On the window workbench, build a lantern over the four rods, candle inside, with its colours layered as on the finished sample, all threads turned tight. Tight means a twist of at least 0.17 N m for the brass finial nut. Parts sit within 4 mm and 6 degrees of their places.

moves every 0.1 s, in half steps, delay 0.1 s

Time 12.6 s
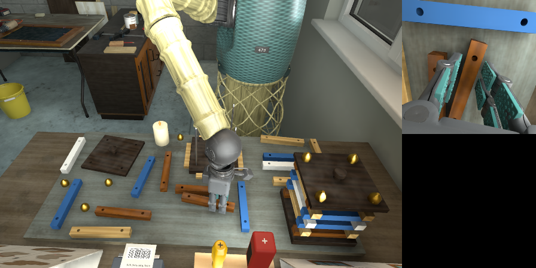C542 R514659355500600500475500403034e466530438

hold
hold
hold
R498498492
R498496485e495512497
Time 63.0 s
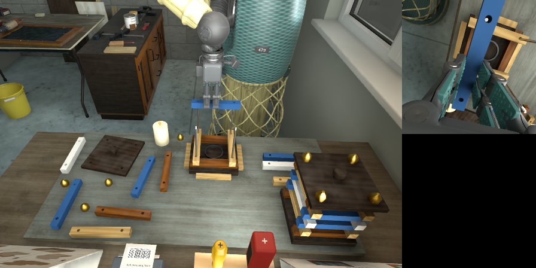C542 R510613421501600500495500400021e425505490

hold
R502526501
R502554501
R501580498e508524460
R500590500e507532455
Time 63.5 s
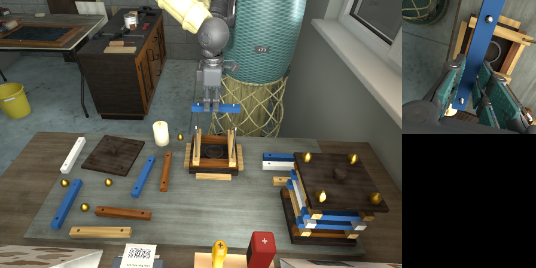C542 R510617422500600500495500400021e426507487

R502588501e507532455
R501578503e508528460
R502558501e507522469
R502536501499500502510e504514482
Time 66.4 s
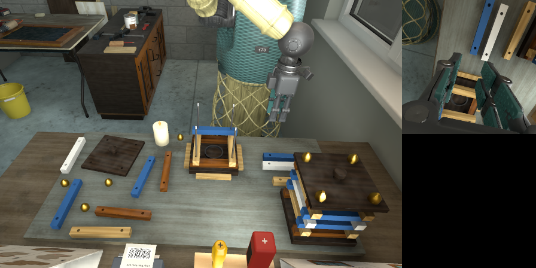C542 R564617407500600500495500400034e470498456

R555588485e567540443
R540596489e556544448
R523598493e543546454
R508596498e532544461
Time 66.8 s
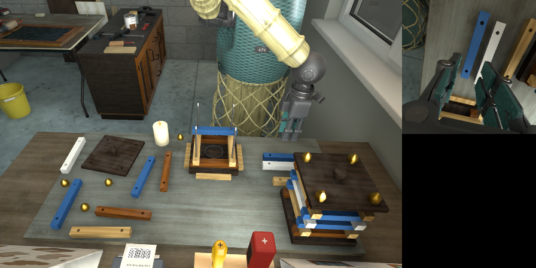C542 R575636404500600500494500400034e485506444

R502578501e523536472
R500556500e514526481
R500528500
hold
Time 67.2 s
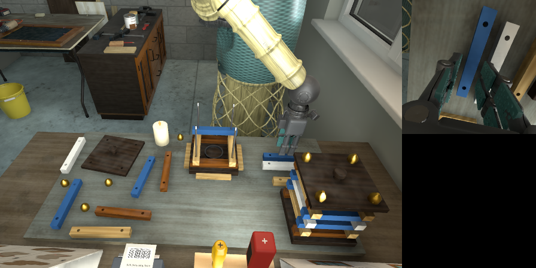C542 R576651404500600500495500400034e491514437

hold
hold
R498518499
R497536498
R498540499
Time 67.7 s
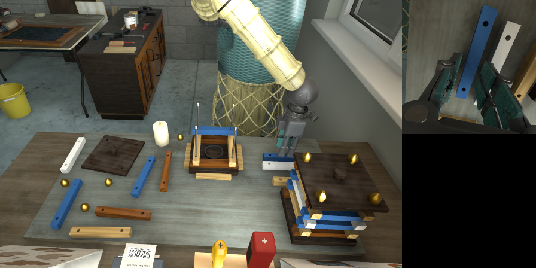C542 R575652404500600500494500400034e492515436

R498532499
R499518502
hold
hold
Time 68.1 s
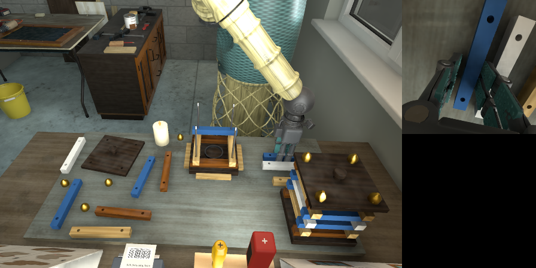C542 R575659404500600500494500400034e494518434

R500498500500500500467
Re496504500
hold
hold
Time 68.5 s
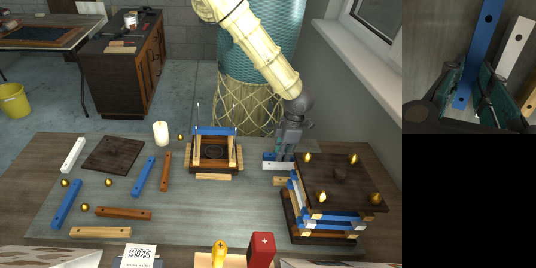C542 R575659404500600500494500400022e494518434

hold
hold
R500472500
R500442500e480470521
R500414500e472460530
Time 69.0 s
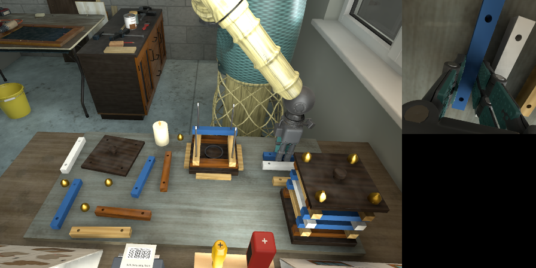C542 R575657404500600500494500400021e493517435

R496402500e465454537
R485398498e457454542
R473398497e449458544
R455406496e440464547
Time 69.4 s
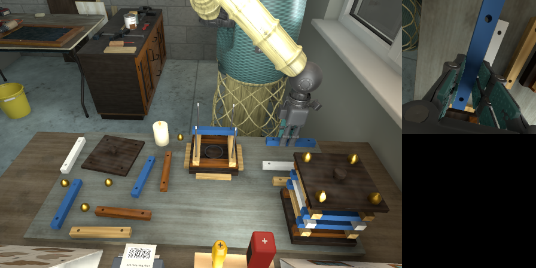C542 R573637403500600499494500400021e486507443

R440416493e433470550
R425430491e426480550
R413442488e421488550
R406454488e420496549
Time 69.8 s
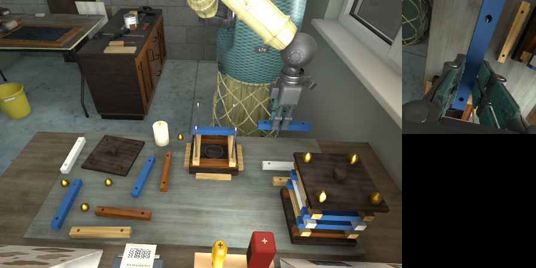C542 R561619402501600500495500400021e471501454

R400464489e423502548
R399470488e424504549
R399472488e429508550
R399474488e431510549
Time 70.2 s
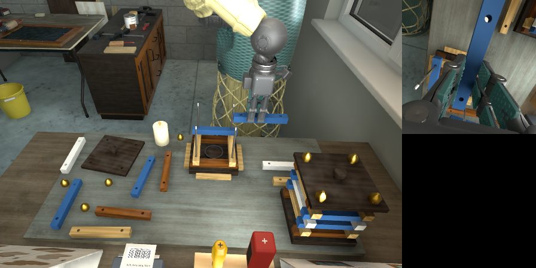C542 R540610399501600500495500400021e453501464

R399476488e434512548
R403482489e441514545
R412490490e449518539
R437506491e466516524
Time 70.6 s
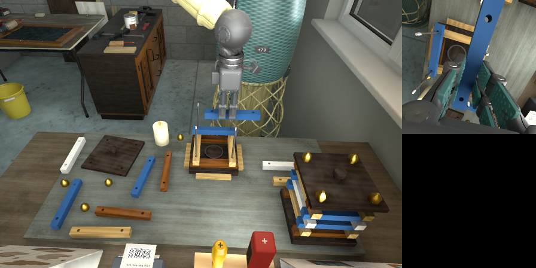C542 R520605397501600500495500400021e438504475

R464520494e481514507
R488518497
R498506499
hold
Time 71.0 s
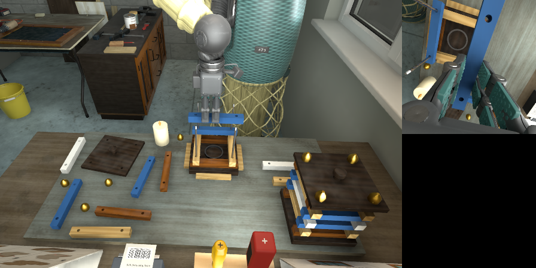C542 R508608395501600500494500400021e433507478

hold
hold
R500502496
R501502491
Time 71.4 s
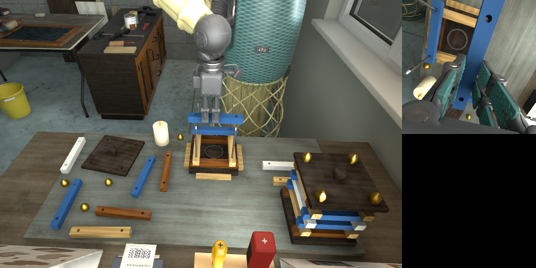C542 R508608395500600500494500400021e433507478

R502502489
R502502489
R502502489500498500500
R500502488
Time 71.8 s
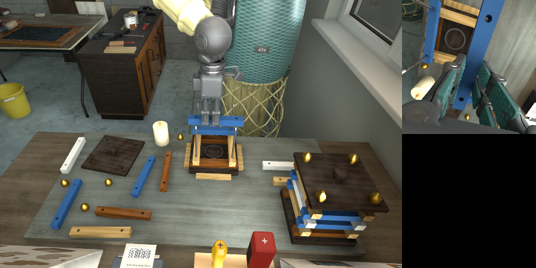C542 R508608393500600500494500400021e434507476

R501504491
R502508497
R502510501
R501510503
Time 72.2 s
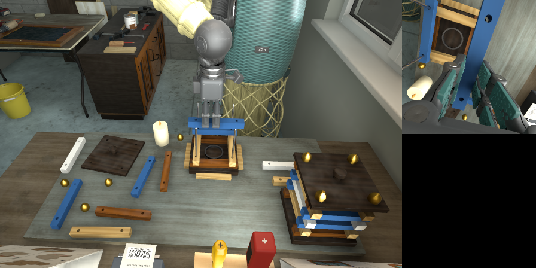C542 R508609391500600500495500400021e434508475

R500510500
R500512500
R500512500
R502508501
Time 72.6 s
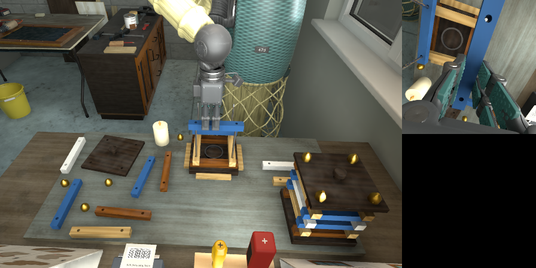C542 R508612392500600500495500400021e434509474

R502504501
hold
hold
R500524500e496514491
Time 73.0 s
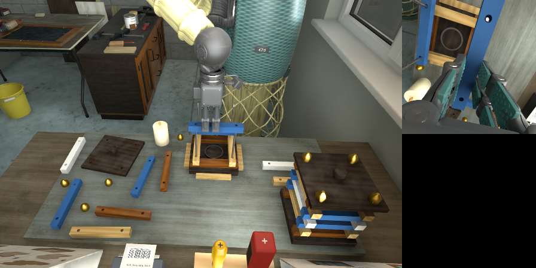C542 R508613392500600500495500400021e435509474

R500554500e498522480
R500580500e502530471
R501590498e504534467
R502588501e506534468
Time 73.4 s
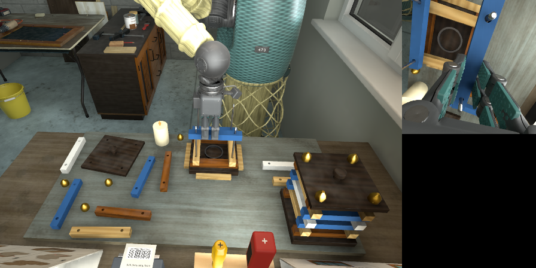C542 R508623392500600500495500400021e435513470

R502576501e506530471
R502556501e504522479
R502538501497500501510e504514486
R499518502499500502508
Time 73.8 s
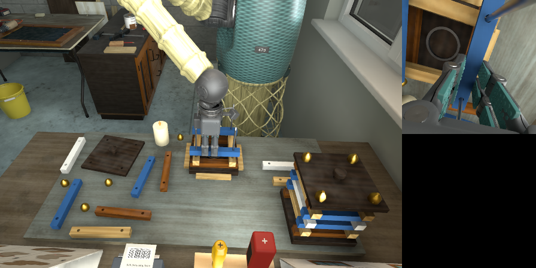C542 R508640392500600500495500400021e436520463

R499504502500500500500
hold
hold
hold
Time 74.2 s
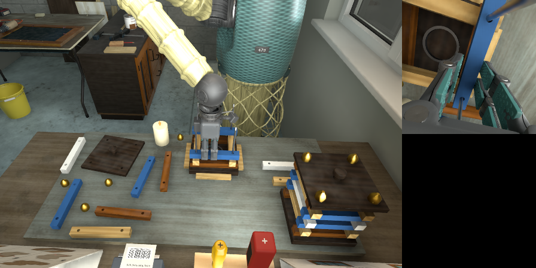C542 R508643392500600500495500400030e436520463

R503470499
R503438499500500500509
R502410501e490466534
R503398502e491464537
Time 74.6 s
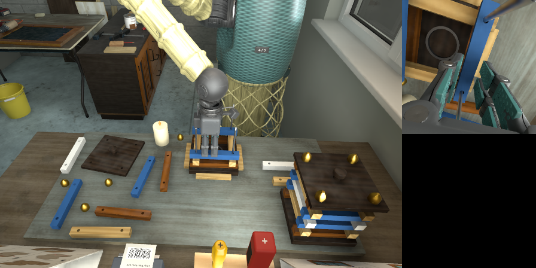C542 R508636391500600500495500400032e436517465

R514394500e500460533
R529400499e514460523
R557418500e532462501
R584444501e550464480
